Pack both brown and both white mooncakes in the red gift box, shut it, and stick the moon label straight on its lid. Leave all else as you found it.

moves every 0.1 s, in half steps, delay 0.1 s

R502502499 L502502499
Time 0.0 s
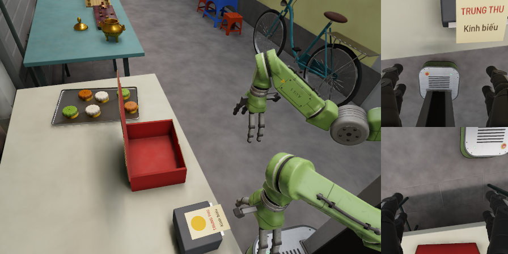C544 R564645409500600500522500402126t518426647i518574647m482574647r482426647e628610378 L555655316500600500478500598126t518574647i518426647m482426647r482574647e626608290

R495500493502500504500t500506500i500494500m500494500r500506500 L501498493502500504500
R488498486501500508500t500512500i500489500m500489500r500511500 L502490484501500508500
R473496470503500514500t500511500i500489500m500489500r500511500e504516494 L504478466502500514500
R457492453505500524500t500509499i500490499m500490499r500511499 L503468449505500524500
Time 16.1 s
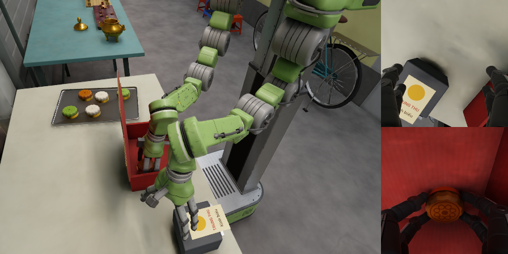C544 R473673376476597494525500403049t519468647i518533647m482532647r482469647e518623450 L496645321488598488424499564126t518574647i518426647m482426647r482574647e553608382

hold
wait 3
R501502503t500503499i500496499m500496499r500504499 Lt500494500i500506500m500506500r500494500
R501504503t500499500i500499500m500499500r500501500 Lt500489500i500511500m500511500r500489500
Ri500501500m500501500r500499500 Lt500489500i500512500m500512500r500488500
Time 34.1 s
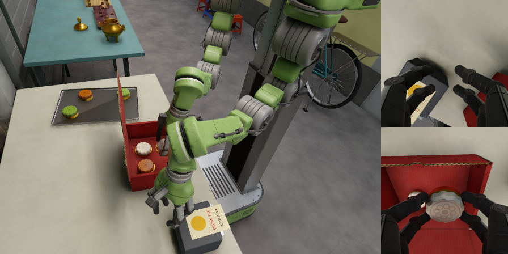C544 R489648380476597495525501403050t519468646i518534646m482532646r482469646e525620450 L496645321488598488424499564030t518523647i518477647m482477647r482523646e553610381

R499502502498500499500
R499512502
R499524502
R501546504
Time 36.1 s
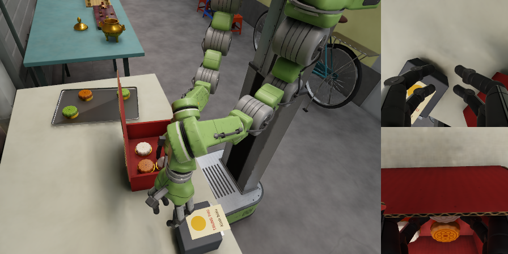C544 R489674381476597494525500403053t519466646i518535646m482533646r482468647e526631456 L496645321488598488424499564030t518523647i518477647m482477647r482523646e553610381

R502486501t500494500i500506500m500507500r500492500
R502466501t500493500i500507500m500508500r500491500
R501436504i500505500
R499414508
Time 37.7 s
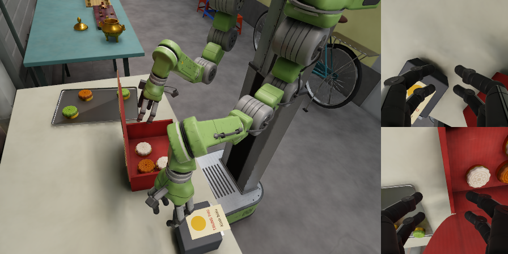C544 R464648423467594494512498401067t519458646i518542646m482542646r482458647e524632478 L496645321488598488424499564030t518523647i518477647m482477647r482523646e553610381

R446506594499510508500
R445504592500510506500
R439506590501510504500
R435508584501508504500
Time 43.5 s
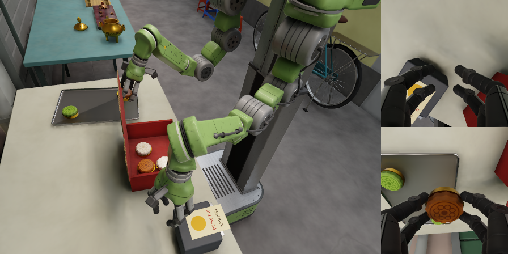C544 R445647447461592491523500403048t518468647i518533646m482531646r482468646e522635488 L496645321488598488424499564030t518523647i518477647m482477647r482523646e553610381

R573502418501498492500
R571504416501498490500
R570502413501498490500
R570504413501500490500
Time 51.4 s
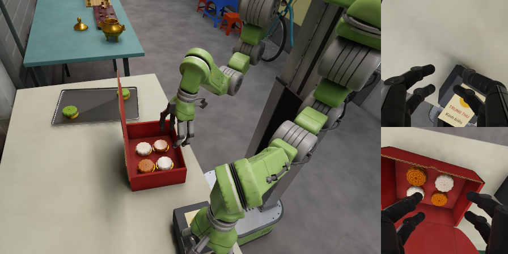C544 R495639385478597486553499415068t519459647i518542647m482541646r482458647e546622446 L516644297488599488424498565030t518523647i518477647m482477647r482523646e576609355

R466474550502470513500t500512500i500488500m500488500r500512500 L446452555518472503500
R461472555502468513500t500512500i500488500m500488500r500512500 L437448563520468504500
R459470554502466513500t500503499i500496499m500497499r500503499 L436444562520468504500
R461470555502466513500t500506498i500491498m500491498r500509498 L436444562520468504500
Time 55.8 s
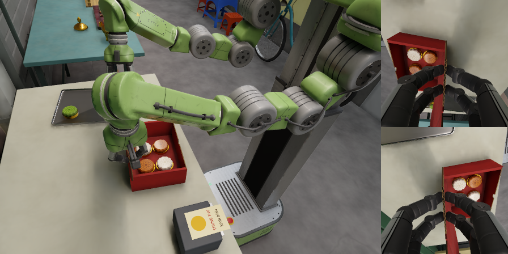C544 R449621419503595469600499507000t519493646i518506646m482507646r482494646e516591459 L467621349488595528409501458000t518507646i518494646m482493646r482506645e542587358

R515500500500538500500 L512500508499462502500r500473483
R515500500500538500500 L512500508499462502500
R515500498501538498500 L512500510500462500500
R514500496501538498500 L510500509501462498500
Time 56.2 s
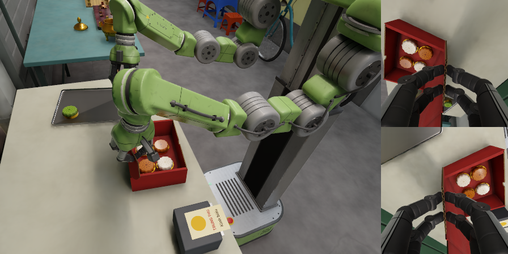C544 R451621419495595469598499483000t518493646i518506646m482507646r482494646e520597459 L469621349481595524422500438000t518507646i518494646m482493646r482506645e547593360

R514500496500538500500 L510500509501462498500
R514500496500538500500 L509500511500462500500
R514500494500538500500 L509500511500462500500e518512518
R512500493500538500500 L509500513500462500500
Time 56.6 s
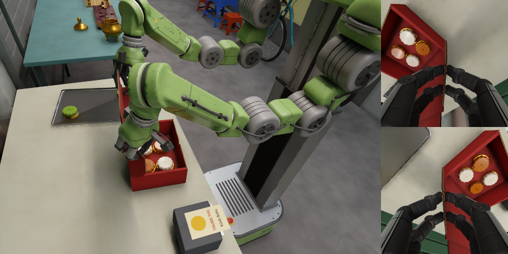C544 R453621418486595473588499453000t518493646i518506646m482507646r482494646e524601458 L470621351475595517445500416000t518507646i518494646m482493646r482506645e549599363

R512500493500538500500e517500492 L507500512500462500500
R511502491500538500500 L507502512500462500500
R511500491500538500500 L504500514500462500500
R511500491500538500500 L504502514500462500500
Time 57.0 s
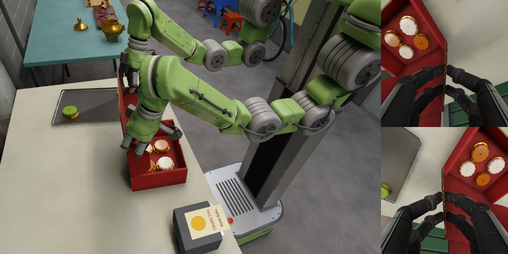C544 R455621416479595478571499430000t518493646i518506646m482507646r482494646e528603457 L471621353471595509471500404000t518507646i518494646m482493646r482506645e552602367

R509500490500538500500 L504500514500462500500
R509500490500538500500 L504500514500462500500
R509500490499536502500 L504500516499462502500
R514502489499536504500 L508502517500464506500e511508518
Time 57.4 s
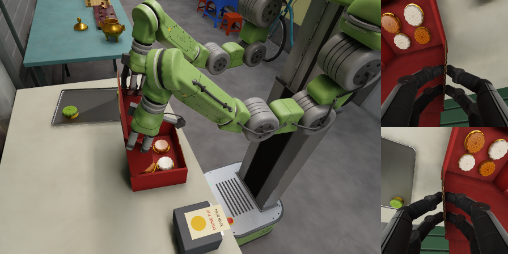C544 R457621415474595485548500412000t518493646i518506646m482507646r482494646e530605454 L472621356470595500499500400000t518507646i518494646m482493646r482506645e553604370

R519504491498536508500 L512504516500464508500
R528506496494532515500 L522506517497468516500
R538510499491526522500 L530510519495474524500
R544516505491516531500 L540516518495484530500
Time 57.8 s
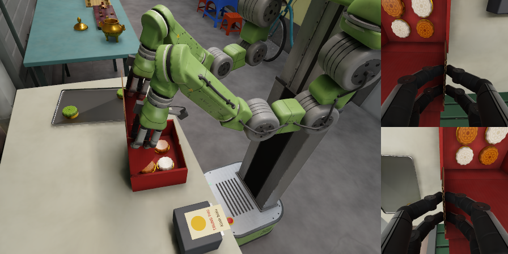C544 R460622413465593491524500403000t518493646i518506646m482507646r482494646e534610453 L474621359465593491526500403000t518507646i518494646m482493646r482506646e557609375

R549522510490506535500 L547522516492494535500
R551528511492502535500 L550528515491498537500
R549532510491500537500 L548532514491500537500
R545536511491500537500 L545534511491500537500
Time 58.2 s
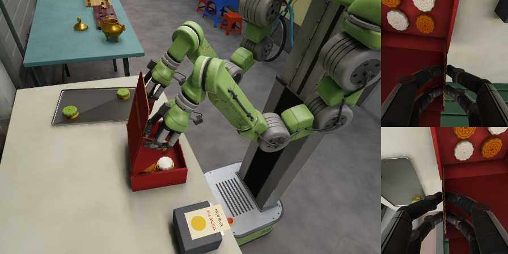C544 R469625415443581488516497401000t518493646i518506646m482507646r482494646e549625460 L483625362444581483533502406000t518507646i518494646m482493646r482506646e574626379

R543538511491500537500 L543538511489500536500
R541542510491500537500 L540542512489500536500
R536546511491498537500 L536544511491500537500
R533548510491498537500 L533546510490500539500
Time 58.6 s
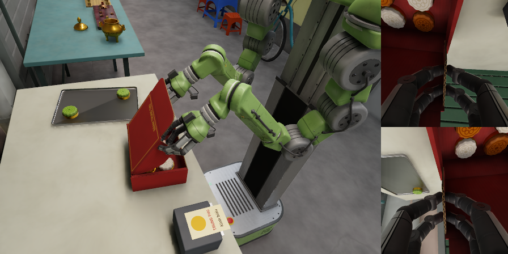C544 R478632417423562484517495402000t518493646i518506646m482507646r482494646e567636476 L491632364425562477532504405000t518507646i518494646m482493646r482506646e601638382

R531550509491500537500 L531550509489500538500
R527554508490500539500 L527552506490500539500
R523554507491500537500 L524552505491500537500
R520550504490500533500 L518548503490500533500
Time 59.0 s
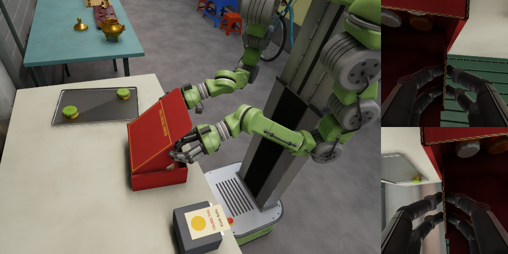C544 R483639418411540480519494402000t518493646i518506646m482507646r482494646e578638495 L497640365412540474531506405000t518507646i518494646m482493646r482506646e627640383

R514546502491498529500 L513542504491500529500
R510540503495498524500 L510538503495500524500
R508532502497500518500 L507530504496502520500
R504522501497500510500 L503518503
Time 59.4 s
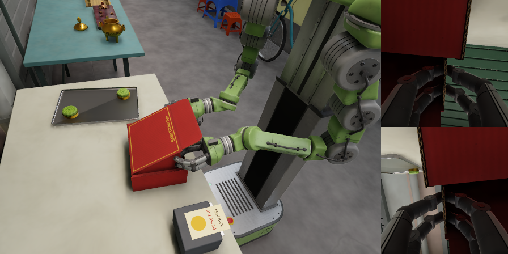C544 R487649419404515478521492403000t518493646i518506646m482507646r482494646e579637503 L501649366405516472529507405000t518507646i518494646m482493646r482506646e637638381

R502510501499500504500 L499506502501500504500
L500502500
hold
hold
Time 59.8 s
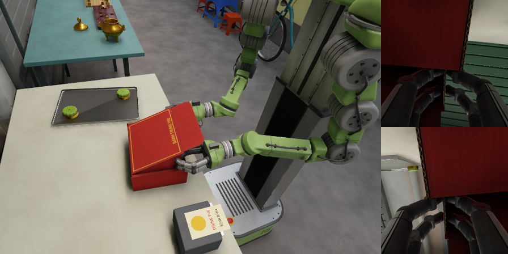C544 R487651419403510478522492403000t518493646i518506646m482507646r482494646e578638504 L501651367404511473528508404000t518507646i518494646m482494646r482506646e638638381

R500502500t500517491i500477487m500478488r500521489 Lt500483490i500521488m500523487r500479488
Rt500506498i500491497m500492497r500508497 L500498500t500494498i500508497m500508497r500492497
R500500500t500499500i500501500m500501500r500499500 Lt500501500i500499500m500499500r500501500
Rt500499500r500499500 L500498500t500501500i500499500m500499500r500501500
Rt500499499i500502499m500501499r500499499 Lt500501499i500498499m500499499r500501499
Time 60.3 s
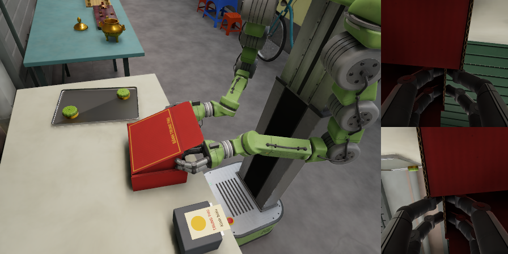C544 R488650420403511478522492403000t518492647i518507647m482508646r482493646e578638504 L501651366404511473528508404000t518508647i518493646m482492646r482508646e638638381

R499500498t500499499i500502499m500502499r500498499 L498500501t500501499i500498499m500498499r500501499
Rt500495499i500507500m500505500r500495500 L499500502t500504499i500494500m500495499r500505499
R502500501t500490499i500511500m500510500r500489500 L504500501t500511499i500488501m500489500r500512500
R515500505t500490500i500510501m500509501 L515500505t500513499i500488501m500488501r500513500
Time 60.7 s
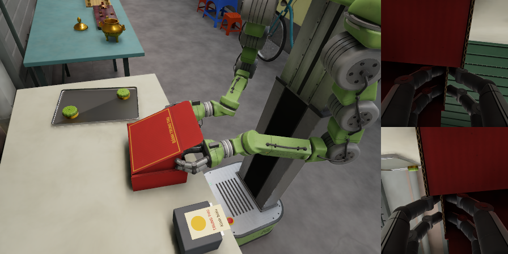C544 R487650419403511478521492403006t518488647i518509646m482510646r482490646e578638504 L501650367404511473528508404006t518512646i518491645m482490645r482511646e637638381

R531496509t500494500 L532496512498500499500t500510500i500491501r500509501
R541484523504508501500t500499501r500498501 L545476524493504496500t500503501
R543470538508516502500t500502500 L546454535488506490500t500498501
R519456547513524504500 L523434540482508484500
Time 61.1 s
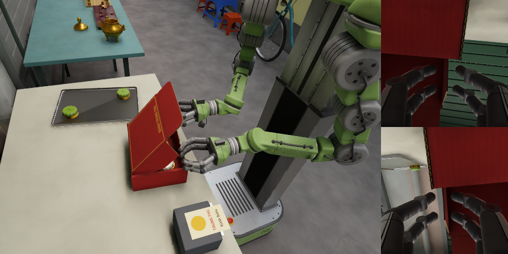C544 R493648422403511480520493402024t518479646i518519647m482519646r482480646e575636508 L507647369404512473527506404030t518525646i518479646m482479646r482522646e643635378

R489448551518530503500t500501500 L500426542475512480500
R468446553522532504500 L491434537473516477500
R455450551525528507500 L493448531471516479500
R438462540529518509500 L498458527469516478500
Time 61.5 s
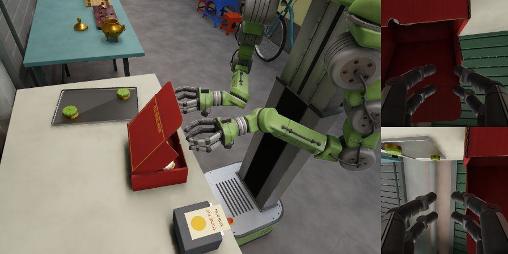C544 R494639432401510497504504400022t518480646i518519647m482519646r482481647e574636508 L510634377405520478520489403027t518522647i518479647m482478646r482522646e642634372

R419478526533508510500 L499464523471516479500
R405494509533498510500e522510469 L499468518470518481500e471496508
R401510498533488508500e525518438 L499472516470518481500e470496510
R398516493533482508500e511520434 L500474515470516481500e466496509
